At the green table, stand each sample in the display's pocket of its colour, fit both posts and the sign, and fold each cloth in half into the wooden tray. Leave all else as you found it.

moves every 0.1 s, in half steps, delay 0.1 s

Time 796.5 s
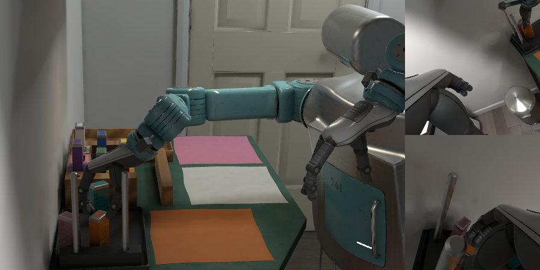C518 R456626513488595471408500538032t515524624i521570625m504571625e495594589 L559589471500600500588500547096t515512623i521394624m504394625e627565431

R500514500
R500510500
hold
R500502500
hold
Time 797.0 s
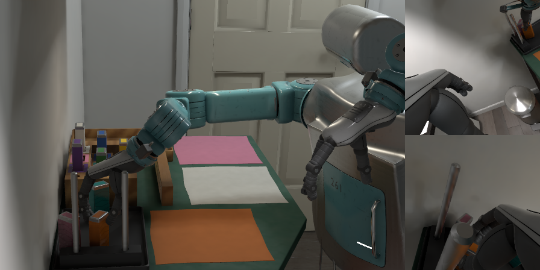C518 R456628513488595471408500538032t515524624i521570625m504571625e495596589 L559589471500600500588500547096t515512623i521394624m504394625e627565431

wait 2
Rt500504500i500496500m500495500
hold
Ri500496500m500495500
Rt500503500i500496500m500495500
Ri500496500m500495500
Rt500500501i500496500m500498500
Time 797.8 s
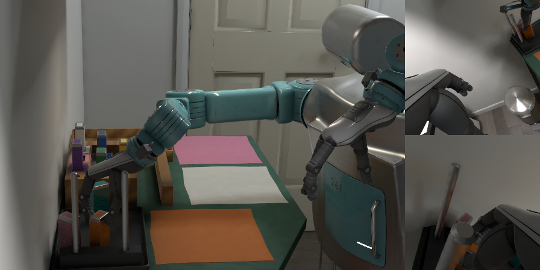C518 R456628513488595471408500538023t515528624i521565625m504565625e495596589 L559589471500600500588500547096t515512623i521394624m504394625e627565431

Ri500499500
Rt500506499i500498499m500499499
Rt501512497i500495499m500497499
Rt501514496i499493498m500496498
Rt501512497
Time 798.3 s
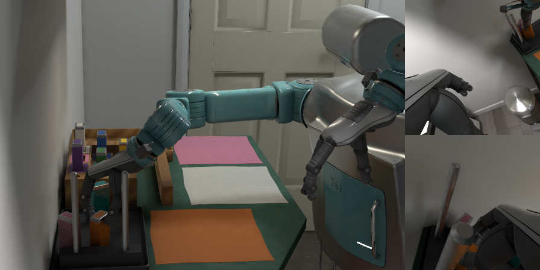C518 R456628513488595471408500538020t515528624i521563625m504563625e495596589 L559589471500600500588500547096t515512623i521394624m504394625e627565431

Rt501513496i499491497m500493498
hold
hold
R500488500
R500476500
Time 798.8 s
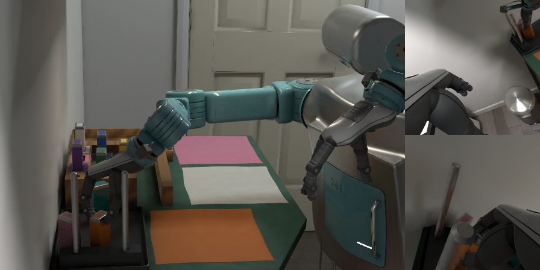C518 R456628513488595471408500538019t515529624i521563625m503562625e495596589 L559589471500600500588500547096t515512623i521394624m504394625e627565431

R502460501
R502448501e502468496
R501438503e501460498
R501434507
R502432510
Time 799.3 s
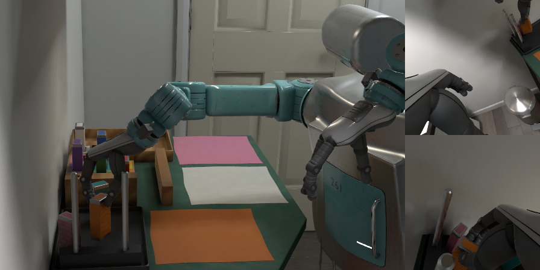C518 R457617514488595471407499538019t515529624i521563625m503562625e495589589 L559589471500600500588500547096t515512623i521394624m504394625e627565431

R503432512501498498500
R504444526500492500500
R504462545500486500500
R504480561500480500500
R504492567500478500500
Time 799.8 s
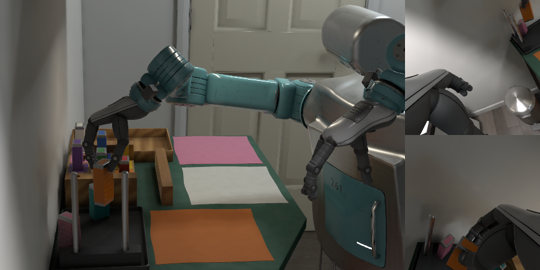C518 R458602520490595471406500533019t516529624i521563625m503562625e494583594 L559589471500600500588500547096t515512623i521394624m504394625e627565431

R506498568500476500500e495508587
R506498568500476500500t500513497i500492498m501495498
R505496570500476500500
R505500570501476498500
R505500570501476498500
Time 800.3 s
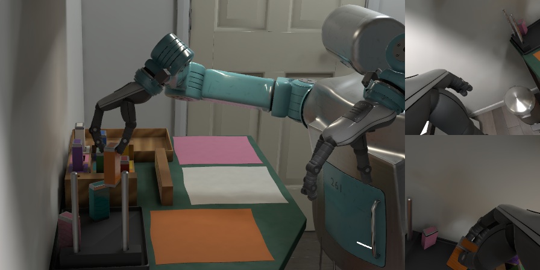C518 R459601538495595469401499512019t515529624i521562625m504562625e494585617 L559589471500600500588500547096t515512623i521394624m504394625e627565431

R505498570500478500500
R503498569500480500500
R501498568501484498500
R499498567501486498500
R499500569500490500500
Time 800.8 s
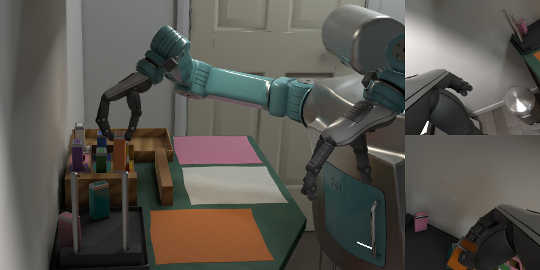C518 R461600556501595469400499493019t515529624i521562625m504562625e499589637 L559589471500600500588500547096t515512623i521394624m504394625e627565431

R499500569500494500500e536500563
R497502568501496498500
R495500567
R492502569500498500500
R492500569
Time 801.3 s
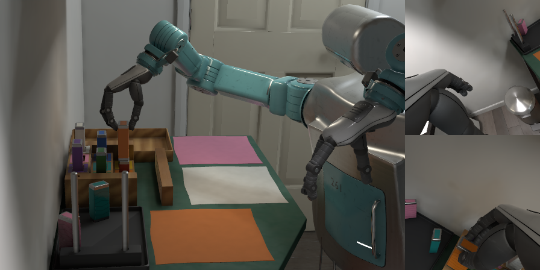C518 R460601575504595469401500487019t515529624i521562625m504562625e508590653 L559589471500600500588500547096t515512623i521394624m504394625e627565431

R494500569
R494500569
R493504567
R494516559
R495532548
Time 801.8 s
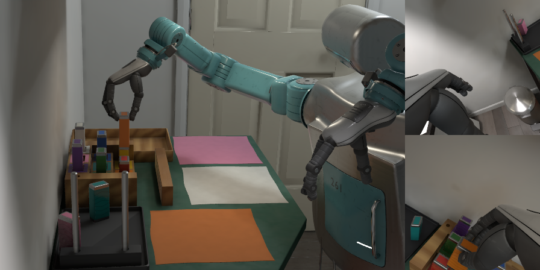C518 R458601593504595469401499486019t515529624i521562625m504562625e519590664 L559589471500600500588500547096t515512623i521394624m504394625e627565431

R496550529
R500562511
R500560500
R501550498
R500536500
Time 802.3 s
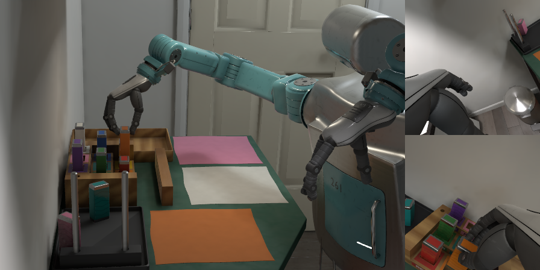C518 R457614600504595469401499486019t515529624i521562625m504562625e527590670 L559589471500600500588500547096t515512623i521394624m504394625e627565431

R500524500
R500512500
hold
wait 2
R499500502
R497504501498498504500
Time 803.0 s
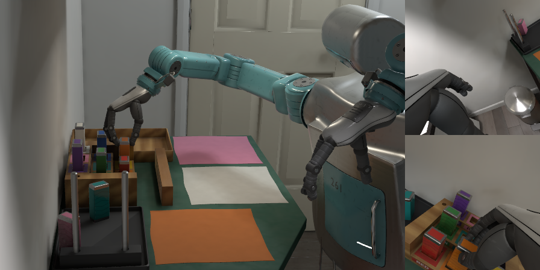C518 R457620599504595469401499486019t515529624i521562625m504562625e528590671 L559589471500600500588500547096t515512623i521394624m504394625e627565431

R497506501498496504500
R500508500
R500510500
R500510500
R500510500
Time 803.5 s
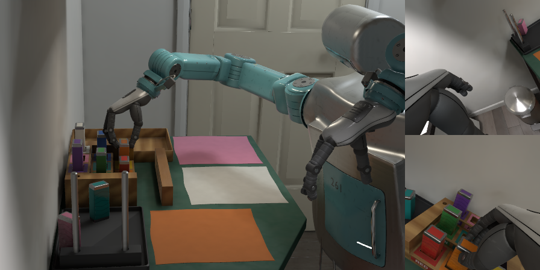C518 R457622600503595468401497484019t515529624i521562625m504562625e529590672 L559589471500600500588500547096t515512623i521394624m504394625e627565431

R500510500
R500512500
R500512500
R500512500
R500512500
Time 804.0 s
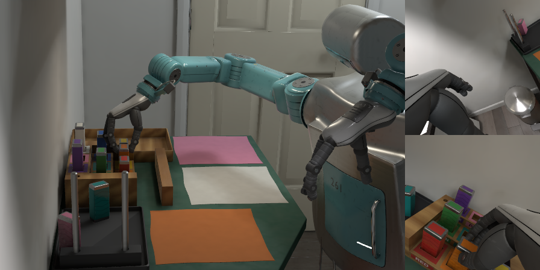C518 R457625600503595468401497484019t515529624i521562625m504562625e529590672 L559589471500600500588500547096t515512623i521394624m504394625e627565431

R500510500
R500510500
R500500500
hold
hold
